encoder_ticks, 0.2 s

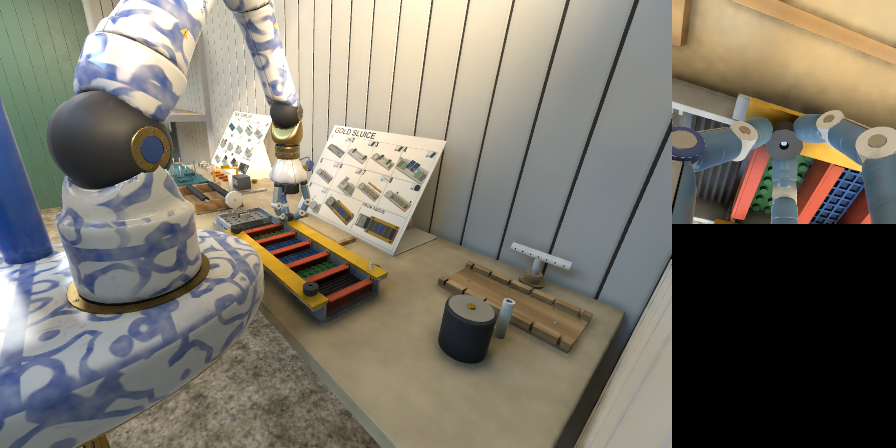R joints -32 31 0 115 -1 34 133, 414 223 63, 1 0 -100, -18 -98 0, 19, tips 0 -18 144, 16 7 145, -15 9 146. Torso joints 579. Base. Camera 28 -426 348, 60 71 -38, 77 -63 4
1682,2398,2050,3354,2042,2436,3561,19,0,-18,144,16,7,145,-15,9,146,579,0,0,2048

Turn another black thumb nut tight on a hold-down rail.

1681,2395,2049,3354,2044,2438,3565,7,0,-19,145,17,7,145,-16,10,146,579,0,0,2048
